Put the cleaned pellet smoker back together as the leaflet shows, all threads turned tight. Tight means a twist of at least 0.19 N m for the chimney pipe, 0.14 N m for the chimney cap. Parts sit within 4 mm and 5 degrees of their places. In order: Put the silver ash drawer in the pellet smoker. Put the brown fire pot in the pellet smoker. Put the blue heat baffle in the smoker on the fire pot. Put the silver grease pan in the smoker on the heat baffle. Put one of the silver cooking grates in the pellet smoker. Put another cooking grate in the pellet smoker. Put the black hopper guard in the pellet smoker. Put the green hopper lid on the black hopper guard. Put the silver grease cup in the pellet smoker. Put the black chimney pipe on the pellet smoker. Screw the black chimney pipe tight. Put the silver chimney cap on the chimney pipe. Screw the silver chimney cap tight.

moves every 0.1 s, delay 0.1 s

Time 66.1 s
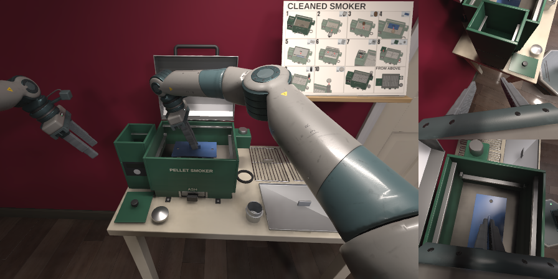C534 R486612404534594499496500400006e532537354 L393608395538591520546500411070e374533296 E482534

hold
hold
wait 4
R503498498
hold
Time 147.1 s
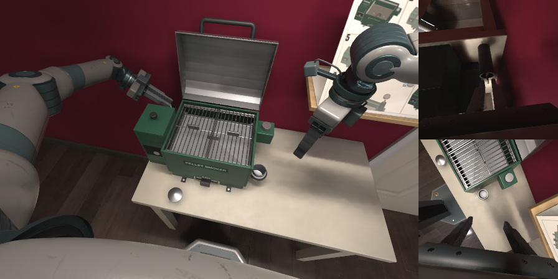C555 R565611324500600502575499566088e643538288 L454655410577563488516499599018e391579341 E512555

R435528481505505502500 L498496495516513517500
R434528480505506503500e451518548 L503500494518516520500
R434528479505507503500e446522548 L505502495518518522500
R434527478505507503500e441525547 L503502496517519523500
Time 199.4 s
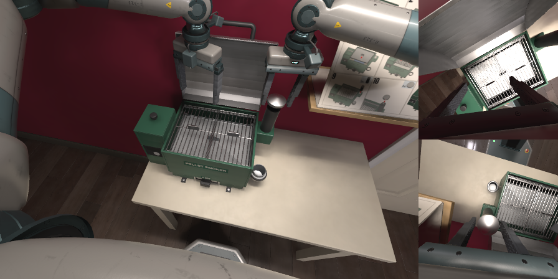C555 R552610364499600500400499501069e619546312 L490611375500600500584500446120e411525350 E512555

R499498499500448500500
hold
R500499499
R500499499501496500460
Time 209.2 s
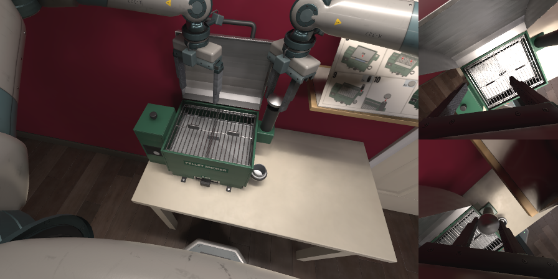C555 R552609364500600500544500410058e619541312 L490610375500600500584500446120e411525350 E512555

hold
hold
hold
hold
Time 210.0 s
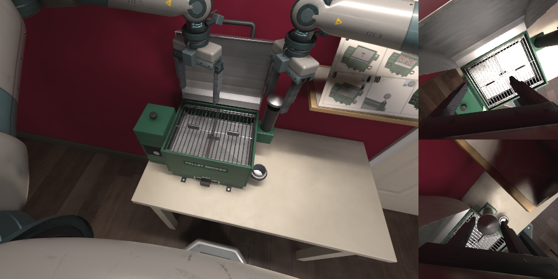C555 R552609364500600500536500407072e619540311 L490610375500600500584500445120e411525350 E512555

R499492499 L497499493
R500480499 L493499481
R500468493 L482499470
R500461481 L467499464e465497487
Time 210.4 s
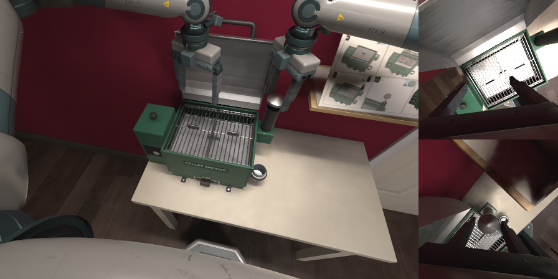C555 R552606364500600500534500406072e619539311 L489610372500600500584500446120e409525350 E512555

R503466464 L454499462e452498481
R508478449 L446498461e446499476
R517496440 L445499460e444503473
R526511438 L445499461499500500500e445505470
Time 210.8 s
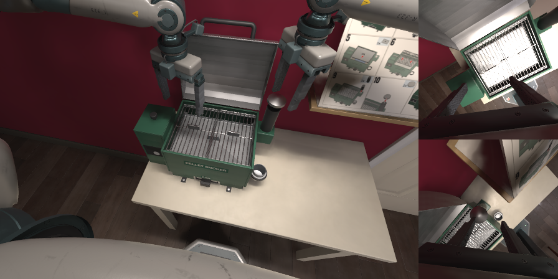C555 R553597353500600500534500406072e623534308 L475610361500600501584500445120e396524345 E512555

R532521438499500500540 L449499465e450507470
R533526439499500500540 L455499469e455506471
R530526442499500500540 L463499474
R527523448499500500513 L473499480
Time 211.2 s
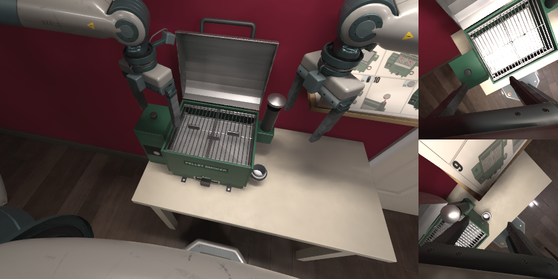C555 R562603334500600501534501406115e636536296 L459610350500600500584500445120e379525335 E512555

R522519458 L482499487
R517514468
R511509479
R506505488
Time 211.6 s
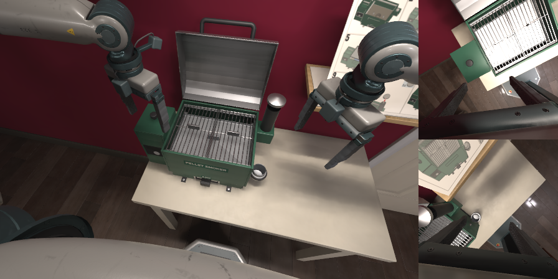C555 R569609322500600500534500406121e645541286 L453610347500600500584500445120e371527330 E512555

hold
hold
hold
hold
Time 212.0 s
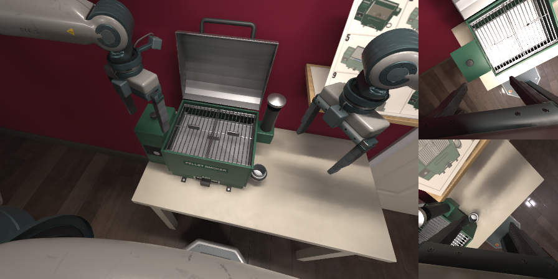C555 R570611320500600500534500406121e647542283 L453610346500600500584500445120e371527330 E512555

hold
hold
hold
hold
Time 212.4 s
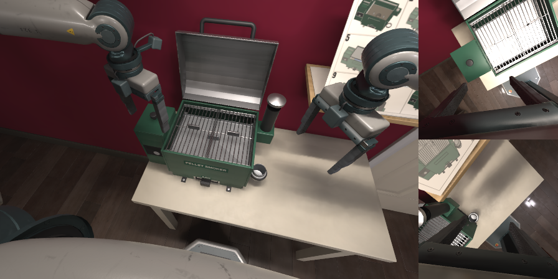C555 R570611320500600500534500406121e646542284 L453610346500600500584500445120e371527330 E512555

hold
hold
hold
hold
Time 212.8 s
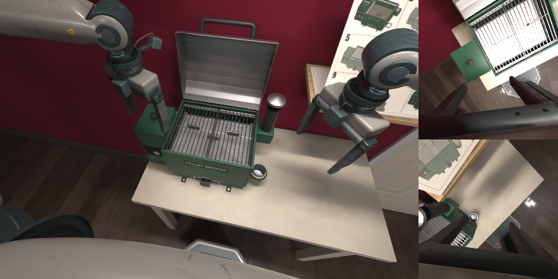C555 R570611320500600500534500406121e646542284 L453610346500600500584500445120e371527330 E512555

done
